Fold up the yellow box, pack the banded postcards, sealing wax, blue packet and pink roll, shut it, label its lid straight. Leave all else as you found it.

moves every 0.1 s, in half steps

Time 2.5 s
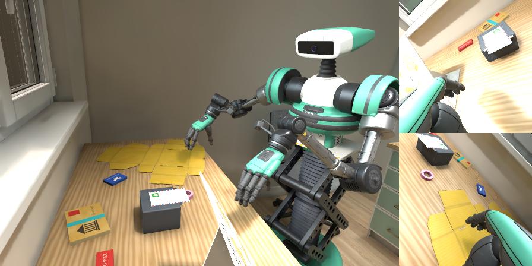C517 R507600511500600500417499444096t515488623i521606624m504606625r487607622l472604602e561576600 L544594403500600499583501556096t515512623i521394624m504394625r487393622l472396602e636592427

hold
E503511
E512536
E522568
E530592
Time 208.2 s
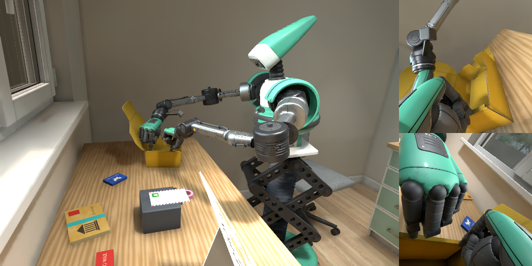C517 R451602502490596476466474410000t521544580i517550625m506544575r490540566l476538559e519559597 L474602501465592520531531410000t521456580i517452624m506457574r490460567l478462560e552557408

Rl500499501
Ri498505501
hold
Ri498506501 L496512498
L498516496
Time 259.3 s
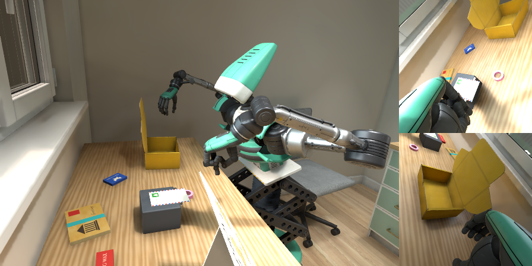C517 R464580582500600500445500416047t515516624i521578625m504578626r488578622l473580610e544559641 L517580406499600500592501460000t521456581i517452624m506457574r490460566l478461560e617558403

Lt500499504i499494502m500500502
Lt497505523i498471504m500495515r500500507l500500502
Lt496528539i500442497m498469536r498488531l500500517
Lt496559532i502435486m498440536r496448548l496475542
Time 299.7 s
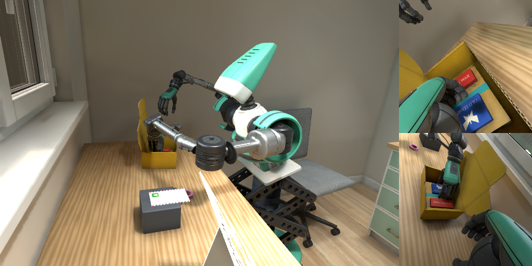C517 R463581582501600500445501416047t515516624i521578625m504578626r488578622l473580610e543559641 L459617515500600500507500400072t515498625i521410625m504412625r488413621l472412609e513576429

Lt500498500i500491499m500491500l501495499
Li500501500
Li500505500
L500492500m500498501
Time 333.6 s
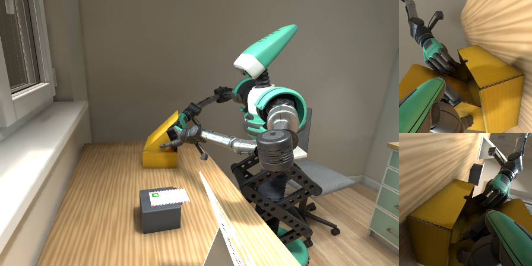C517 R464600546414546478524498403002t514531624i520548625m504547623r488549620l473549609e541564651 L465598501411544511489502401000t513465623i521453624m504452622r488451620l479448609e556563407

Rt501499500i501503500m500503500r500503500l500504500
Rt501494500i501512500m500512501r500511501l499511500
Rt502488500i500521500m500518501r500517501l499520500 Lt510471487
Rt502488500i500518500m500516502
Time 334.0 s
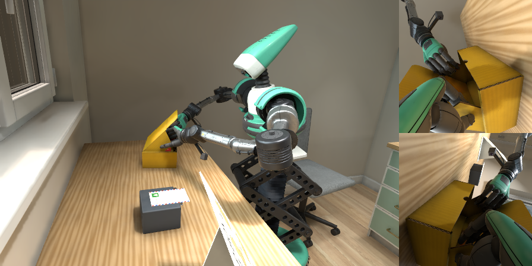C517 R464600546414547478524498403021t515523624i521559626m503559624r488560621l472561609e541564651 L465598501411545511489502401000t516464623i521452625m504451622r488451620l475444610e555563408

Ri500511500m500510501r500510501l500511500
Rt500501500
Rt499505500 L500510500
Rt499507501l500501500
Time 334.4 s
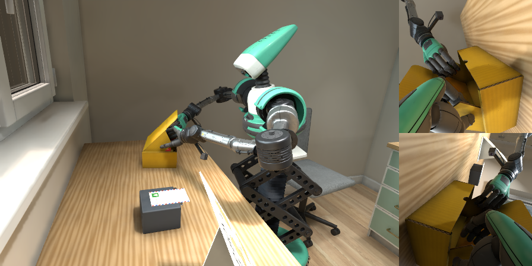C517 R464600546414547478524498403035t516519624i521569626m503569625r488570622l472572609e541564651 L465598501411545510489502401000t516464623i521452625m504451622r488451620l475444610e555563408

hold
R510498503501500490500
R530492506502502476500t500501500
R543488511505500464500
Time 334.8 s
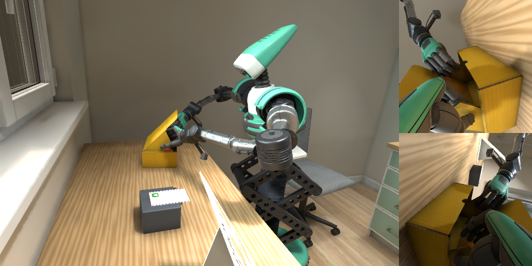C517 R466600547418553478523496403031t515523625i521570626m503569625r488570622l472572609e542562652 L465598501411545510489502401000t516464623i521452625m504451622r488451620l475444610e555563408

R551488516505498460500
R546486524503498458500
R540484531501498458500 Lt509472487i497521489r500502499l478502498
R519478544497506462500
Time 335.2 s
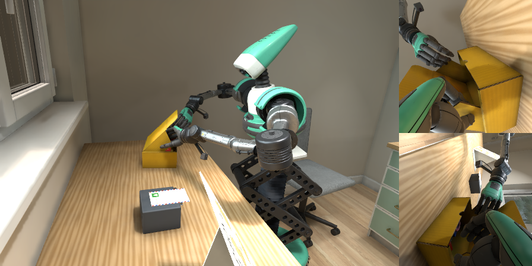C517 R477598551436574479523493403031t515524625i521570626m503569625r488570622l472572609e546557654 L465598501411545510489502401000t516464623i521452625m504451622r488451620l475444610e555563408

R493470558497518468500
R475464566496526472500
R466462570496530472500
R472472554498526478500
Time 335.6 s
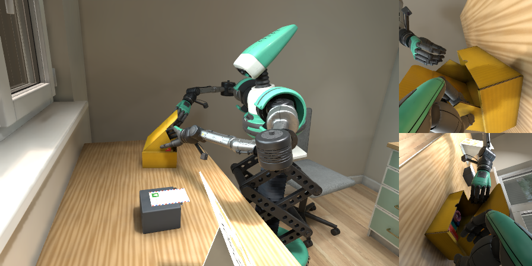C517 R475592562449584484509487401031t515524625i521570626m503569625r488570622l472572609e551554656 L465598501411545510489502401000t516464623i521452625m504451622r488451620l475444609e555563408

R484486529
hold
R500500500500500500500
hold
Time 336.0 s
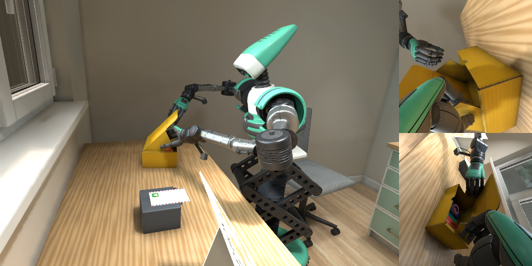C517 R473589568454588488499486401031t515524625i521570626m503569625r488570622l472572609e552554656 L465598501411545510489502401000t516464623i521452625m504451622r488451620l475444609e555563408

R494486500500506494500t500495500i500505500m501506501r500505500l500505500
R482458501503518486500t500490500i500511500m501511501r500511500l500511500
R474434500504526480500t500485500i500515500m500515500r500513500l500515500
R472426498504530478500t500483500i500517500m500517500r500515500l500515498e451480482 Lt508473488i497520490l479501499
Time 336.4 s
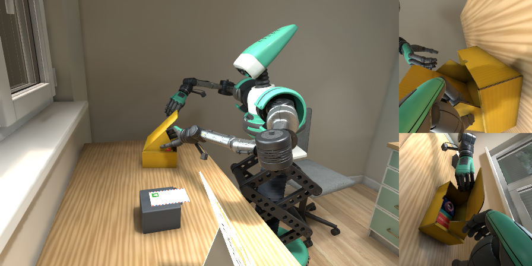C517 R470581568462592494485488402056t515512625i521583626m504583626r488582622l472587609e547553655 L465598501411545510489502401000t516464623i521452625m504451622r488451620l475444609e555563408

R472426498504530476500t500482500i500517500m500517500r500517500l500514496
R472428496504532476500t500484499i500513500m500516499r500517500l500512495
R473436490502532478500i500508499m500510499l500508497
R473446482504532480500i500505500
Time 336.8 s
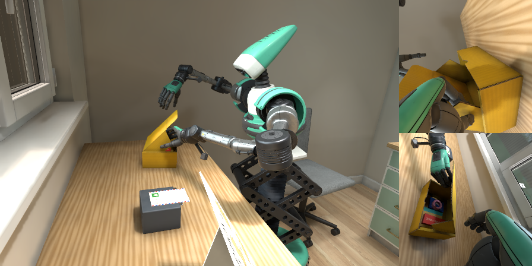C517 R466568567475597502465493407090t515494624i521598626m504600625r488600622l472600604e536548650 L465598501411545510489502401000t516464623i521452625m504451622r488451620l475444609e555563408

R472454472503532482500t500498500m500501500
R473462462501532482500
R473470456501534482500
R472474454503534482500
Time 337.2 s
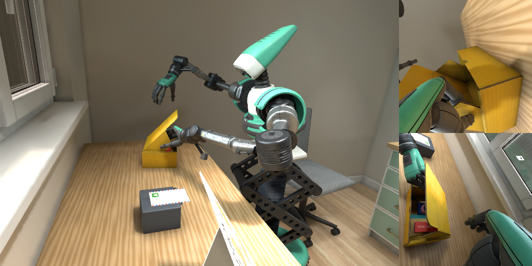C517 R461560560492599508441502419094t515492624i521602626m504601625r488601622l472601604e525543641 L465598501411545510489502401000t516464623i521452625m504451622r488451620l475444609e555563408

R472474452503534484500
R472474454501534484500e457462440
R474476454501534484500
R476478452501534484500
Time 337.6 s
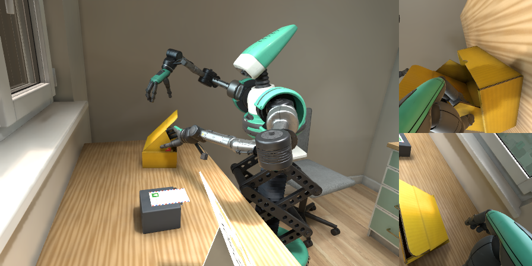C517 R456554550506599510425511435094t515492624i521601626m504601625r488601622l472601604e515535628 L465598501411545510489502401000t516464623i521452625m504451622r488451620l475444609e555563408

R478488446501534486500
R482498442501534488500
R489514439501536492500 Li497519490r501503499
R497528434502538494500
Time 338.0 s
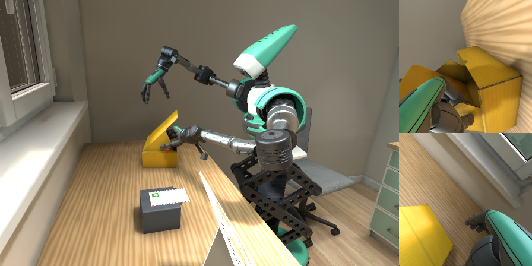C517 R453555538517598508412518456094t515492624i521601626m504601625r488601622l472601604e509531615 L465598501411545510489502401000t516464623i521452625m504451622r488451620l475444609e555563408

R502536428502538498500e482490446
R504540426500538498500e484490445
R511542439500536498500
R522546456500534498500
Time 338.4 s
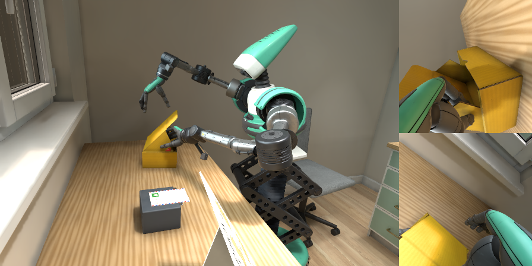C517 R454562525520598504405520478094t515492624i521601626m504601625r488601622l472601604e505530604 L465598501411545511489502401000t516464623i521452625m504451622r488451620l475444609e555563408

R530544476500526498500
R535538495500516500500
R528526504500508500500
hold
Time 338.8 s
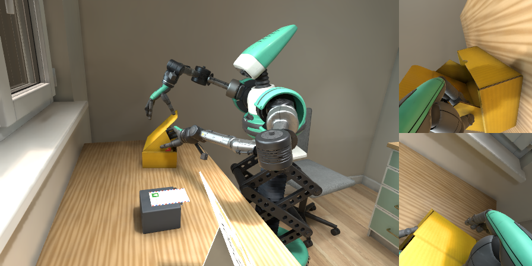C517 R461570523520598502402520491094t515492624i521601626m504601625r488601622l472601604e505531604 L465598501411545510489502401000t516464623i521452625m504451622r488451620l475444609e555563408

hold
R498500500
Lt507473488i497519491r500503498l480502499
Lt504486495i499510496m500502499r500502499l493501500
Lt501500500i500501500m500501500r501500500l500500499
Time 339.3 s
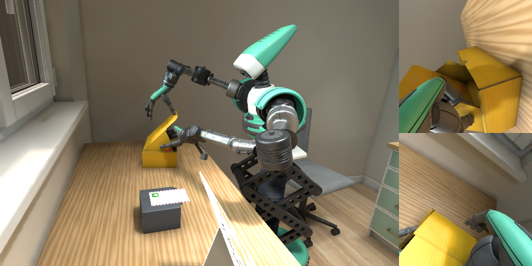C517 R461570523521598502403521491094t515492624i521601626m504601625r488601622l472601604e505531604 L465599501411545510489502401000t515465624i523452625m504451622r488451620l474445609e555563408

Lt501501500i500499500m500499500r500499500l500498500
Lt501501500i499498500m500498500r500498500l501498500
R500500500 Lt501501500i500498500m500497500r500497500l499497500
L500502500500500500500t500502500i500497500m500497500r500497500l499497500
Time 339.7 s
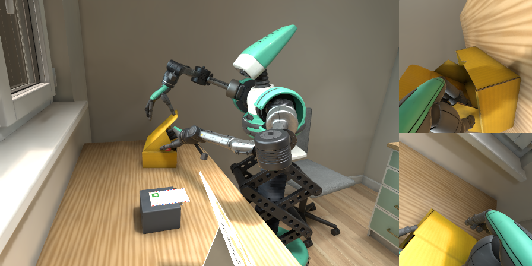C517 R461570523521598502403521491094t515492624i521601626m504601625r488601622l472601604e505531604 L465600501412547510490502401003t516467624i522449625m504448622r489449620l475442609e555563408

L500500500t500508500i500485501m500490501r500488501l498489500
Lt500512500i499483500m500486502r499484501l499489500
Lt500508501i499485500m500486503l499491500
Lt500503501m500491502r499491501l499494500
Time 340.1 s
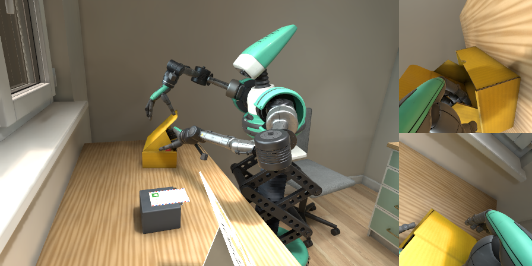C517 R461570523521598502403521491094t515492624i521601626m504601625r488601622l472601604e505531604 L465600501412547510490502401030t515477624i521432625m504433625r488433621l473430609e555563408

hold
Lm500498500
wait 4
L510496503501498492500
L530492504500496476500
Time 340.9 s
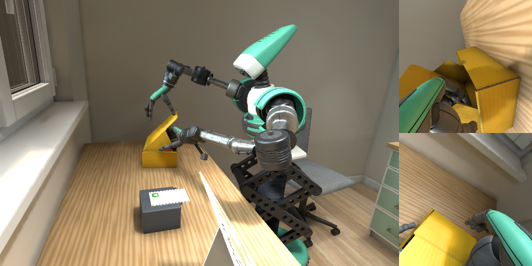C517 R461570523521598502403521491094t515492624i521601626m504601625r488601622l472601604e505531604 L465600501412547510490502401032t515477625i521430626m504430625r487430622l473427609e555562408

L544488503501496464500
L552486500501498460500
L551486490503500460500
L546484478505502460500
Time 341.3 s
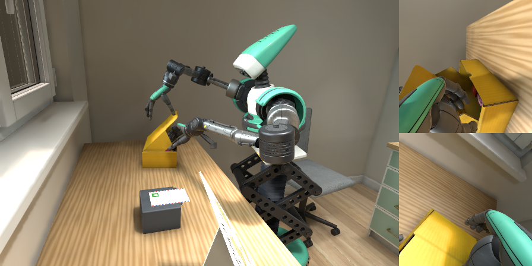C517 R461570523521598502403521491094t515492624i521601626m504601625r488601622l472601604e505531604 L476598501428569509493506400032t515477625i521430626m504430625r487430622l473427609e557557406

L529478462509496465500
L506470446509484469500
R512510501500500502500 L485466435508474471500
R530528502499500508500 L473466430506470472500
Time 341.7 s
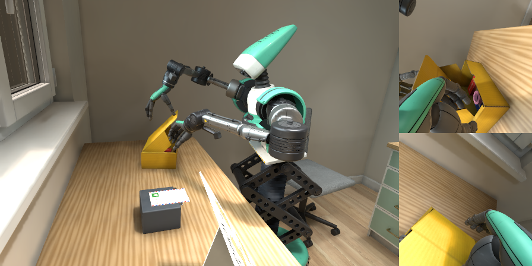C517 R462571523520598502402520491094t515492624i521601626m504601625r488601622l472601604e505531605 L479593491445583508504512401032t515477625i521430626m504430625r487427622l473427609e563554404

R544544503499500512500 L455474440504474470500e486484503
R548552506499500512500 L427484458501482468500r501506498l499500500
R546556506499500512500t499500500e506510527 L404496476497488462500r500504499
R540558505499500514500e505508518 L391506487495492459500r500501500
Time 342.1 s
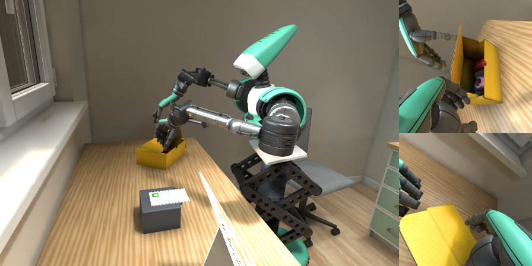C517 R470580524512599501401512491094t515492624i521601626m504601625r488601622l472601604e506534610 L467590482465594503520511403032t515477625i521430626m504430625r488430621l473427609e553552408

R536560503499498514500 L386508493495492461500r500499500
R532560503499498516500 L386510501495494465500
R530562502499500514500t499500500 L396516524496496474500r500499500e388494595
R524562504499500512500 L415522559497498486500e406496595
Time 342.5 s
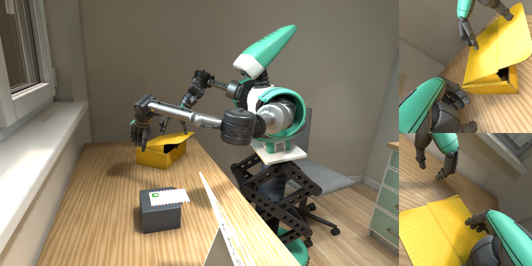C517 R476592524502600500400502491093t515493624i521601626m504601625r488601622l472601604e506537612 L445593482490599500525503403032t515477625i521430626m504430625r488430621l473428609e529551424

R518550503499500508500 L429526585e427502590
R510528503 L436530595e437510591
L448534596e449512588
L468544600e462518577
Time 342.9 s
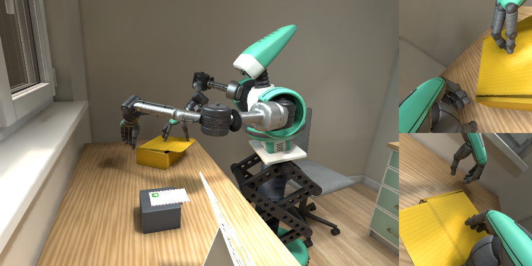C517 R478599525498600500400498491093t515493625i521601626m504601625r488601622l472601604e505540612 L432598500492600500526502403032t515477625i521430626m504430625r488429621l473428609e515552443

L492552598e475520556
L515562593
L521550570
L515530537t501499499
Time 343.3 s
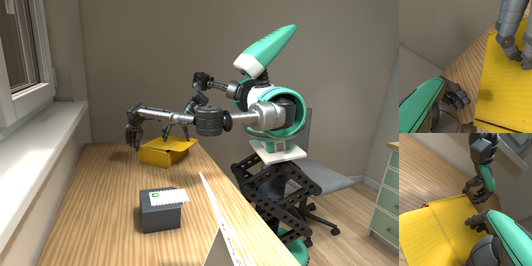C517 R478599525499600500400499491095t514492624i521601626m504601625r488601622l472601604e505540612 L433608518492600499526501403032t514477625i521430626m504430625r488429621l473428609e512556452

Lt501498499
hold
Rt501501500 Lt502498500
L494500506
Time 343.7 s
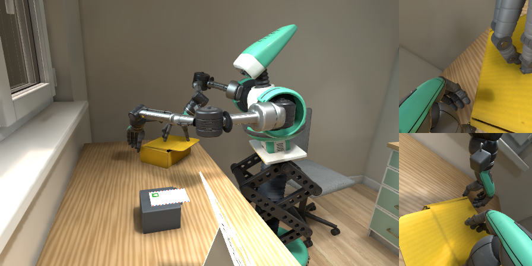C517 R478599525498600500400498491094t514492624i521601626m504601625r488601622l472601604e505540612 L433610519491600499526502403031t514477624i521430626m504430625r488429621l473428609e512557452

L481500513
L484500525t502499500
L501500536t501500500
L517500535t500501500
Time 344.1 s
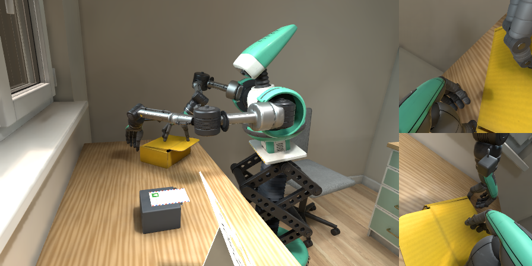C517 R478599525499600500400499491094t515492624i521601626m504601625r488601622l472601604e505540613 L431610523491600499526502403030t516476624i521430626m504430625r488429621l473428609e510557457

L522498522t499501500
R506500496 L522500500
R512500495500504500500t501501501 L522500482
R519500491500506500500 L520500470e511490461
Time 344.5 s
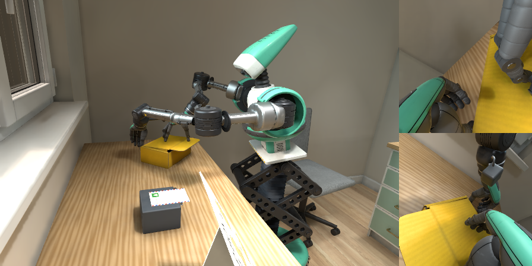C517 R479599524499600500400499492094t515492624i521601626m504601625r488601622l472601604e505540612 L436610525491600499526501403031t514476624i521430626m504430625r488429621l473428609e511557453

R521500492500506502500 L521498468
R523500494500506502500 L521498468
R524498496500506500500 L522500470t501501501
R526500496500506500500 L524500470
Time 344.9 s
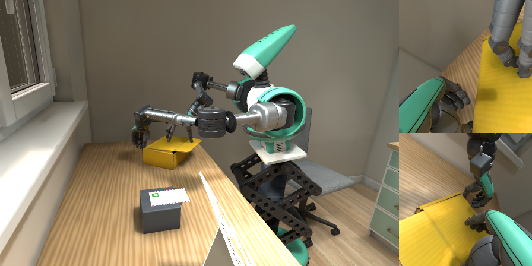C517 R483599523498600500400498496093t515493625i521601626m504601625r488601622l472601604e504540609 L439610519491600499526502403030t514476624i521430626m504430625r488429621l473428609e514556445

R526500496500506500500 L524500472
R526500498500506500500 L524500472
R526500500500506500500 L526500472t502501500
R526500500500506500500t500499500e499490488 L528500474
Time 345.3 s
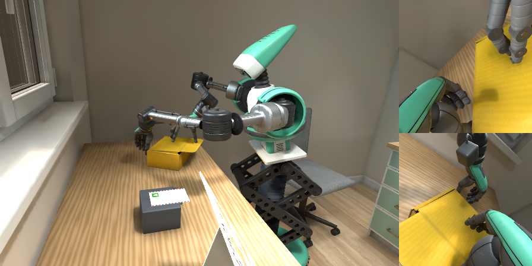C517 R489599523498600499400498500093t515493625i521601626m504601625r488601622l472601604e503540607 L445610513491600499526502403030t515476625i521430626m504430625r488429621l473428609e518555438

R528498502502506500500e497494488 L528498474
R522498502e499494492 L522498480
R512500503500502500500 L513500489t501501500
R502498500
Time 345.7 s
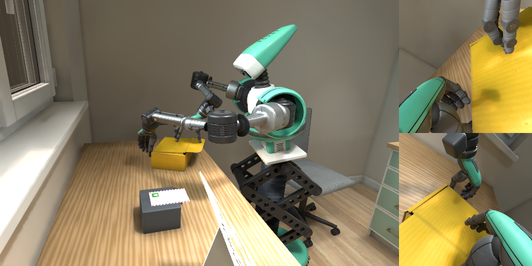C517 R493599523498600500400498503093t515493625i521601626m504601625r488601622l472601604e503538606 L449610509491600499526502403031t516476625i521430626m504430625r488429621l473428609e521555433

hold
Lt500501500
L500500500
hold
R502500498
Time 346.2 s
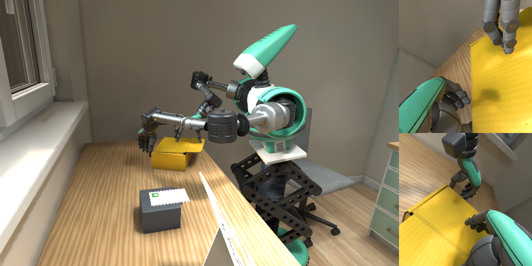C517 R493599523498600500400498503094t515492624i521601626m504601625r488601622l472601604e503538606 L449610509491600499526502403032t515477625i521430626m504430625r488429621l473428609e521555433

Lt500500499
hold
hold
hold
R502500498500504500500t500500499 L493498513500510500500t500500501
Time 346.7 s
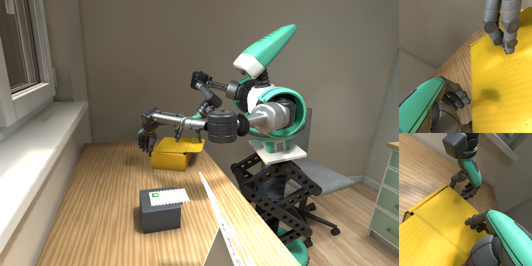C517 R493599523498600500400498503094t515493624i521601626m504601625r488601622l472601604e503538605 L449610509491600499526501403031t515477624i521430626m504430625r488429621l473428609e521555433

R504500496500508500500 L486498527500522500500
R504500496500510500500 L489498537500530500500
R502498498500510500500 L499498542500530500500
R502498496500508500500 L513500559500520500500e479500538
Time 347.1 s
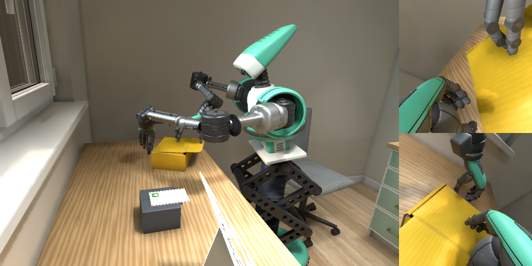C517 R494599522498600500401498510094t515493623i521601626m504601625r488601622l472601604e503539603 L447610517491600501506501400031t515477625i521430626m504430625r488429621l473428609e517557441

R504498496500508500500t500500501 L520500572500510500500e481494535
R504500498 L518500554
L506500523
L500498502
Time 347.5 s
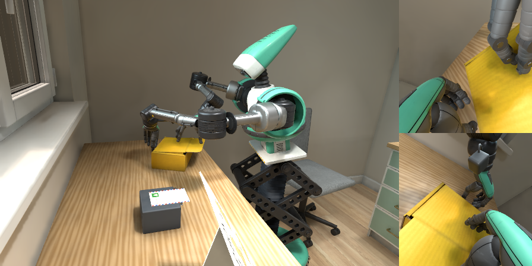C517 R494599522498600500401498513094t515493624i521601626m504601625r488601622l472601604e502539601 L450610525491600501504501400031t515477625i521430626m504430625r488429621l473428609e514557446

hold
Rt501500500
hold
R500500502
hold
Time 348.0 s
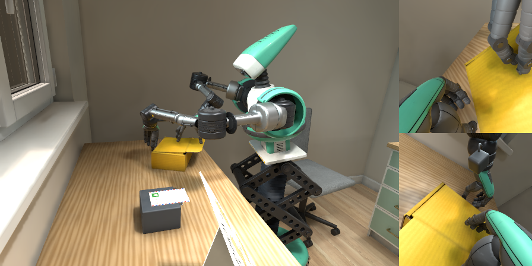C517 R494599522498600500401498513094t515492624i521601626m504601625r488601622l472601604e502539602 L450610525491600501504501400031t515477625i521430626m504430625r488429621l473428609e514556446

hold
hold
R504508500501500510500 L512500501
R508518499502500520500 L522500502
R512530499506500531500e493494457 L520498500
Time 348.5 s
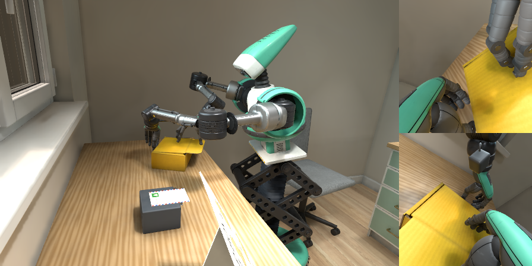C517 R494601522492600501401492513094t516492624i521601626m504601625r488601622l472601604e502539600 L452610526491600501504501400031t515477625i521430626m504430625r488429621l473428609e515556444

R508534499505500537500e497484440 L508498499
R504530498505500539500e499474432
R500524500505500539500t500501500e502484428
R512522499505500535500t500502500
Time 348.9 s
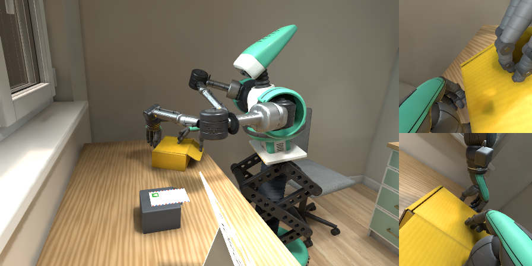C517 R495606522467594504406467512095t515491624i521601626m504601625r488601622l472601604e501535588 L453610525491600501504501400031t515477625i521430626m504430625r488429621l473428609e515556443

R528520496504500528500t500502500
R539514495502500522500e501516434
R532506497503500516500e509494441
R510500499t500501501e509484467
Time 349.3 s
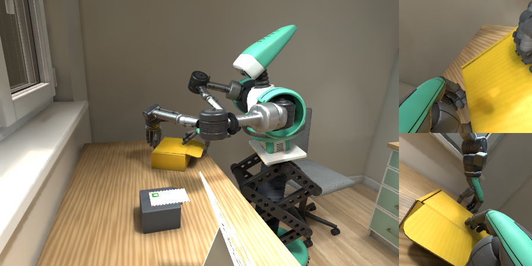C517 R500608521453588506413452511094t515493624i521602626m504601625r488601622l472601604e502537575 L453610525492600501504501400031t515477625i521430626m504430625r488429621l473428609e515556444

R490494501502502506500e505484492
R482494503502502504500e502490502
R478486504500500506500
R478482502501500508500
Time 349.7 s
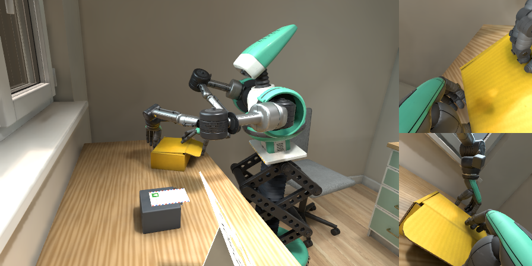C517 R498607521450586507414449511096t514490624i521602626m504601625r488601622l472601604e503534574 L453610525491600501504501400031t513476625i521430626m504430625r488429621l473428609e515556444

R474472502501500508500t501504501
R470466504t501506502 Lt504500500
R463464505498500498500t502508502 Lt506500500
R457468507499502490500t502510503 Lt507500500
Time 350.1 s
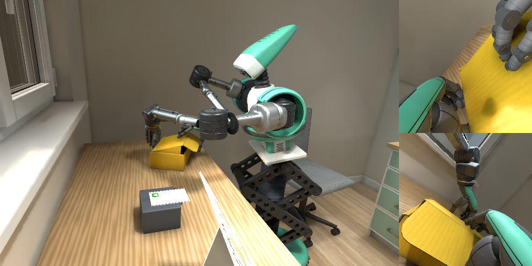C517 R493602522447584507416446510096t514486622i521602626m504601625r488601622l472601604e503530579 L452610525491600501504501400031t511476624i521430626m504430625r488429621l473428609e515556444

R451472506497502484500t502511503 Lt508500500
R451480506496500480500t502510503e507482563
R453490506496500478500t502510503i499498500e508486557 Lt509500500
R459500505496500476500m500498501
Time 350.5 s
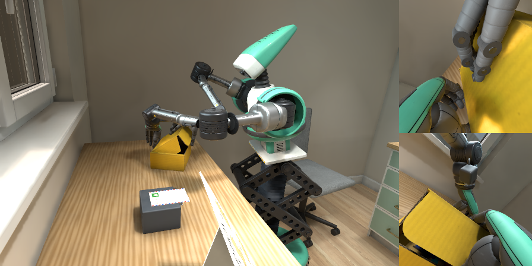C517 R484597523458591505410458512096t515492624i521603625m504603625r488602622l472601604e504526590 L453610525491600501504501400031t513476624i521430626m504430625r488429621l473428609e515556444

R463506505496500474500t500506501i500499500m500497501l500497502 Lt508500501
R476508504496500474500t500507501i500497501m500495501r500498500
R488508501496500474500t499505501r500499500
R496510500496500474500t500502501i500498501m500497500 Lt504499500
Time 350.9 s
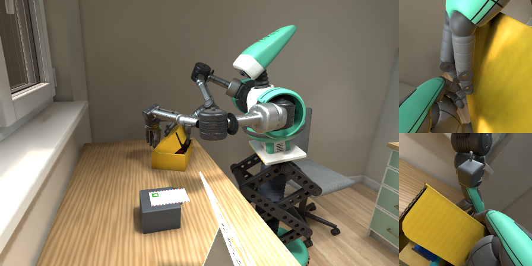C517 R479598524472596504405472512092t515495625i521603625m504602625r488601622l472598606e505527598 L453610525491600501504501400032t517477625i521430626m504430625r488429621l473428609e515557444

R498516500496500474500t500501500i500499500m500498500 Lt504498500
R498518502496500474500t500501501r500499500 Lt503498500
R498514502496500478500t500506501i501495501m500495501
R500516502498500478500
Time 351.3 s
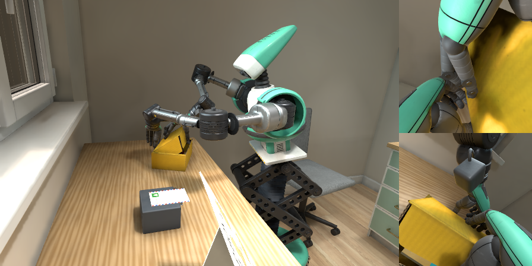C517 R479599524487599501402487513095t514493624i521603625m504603624r488602621l472598606e505529602 L453609525491600501504501400032t517477625i521430626m504430625r488429621l473428609e515557444

R500518502498500480500i501497501r500498501 Lt503498500
Rm500496501 Lt502498499
Rt501506502i500498501
Rt501504501m500496501r500499500
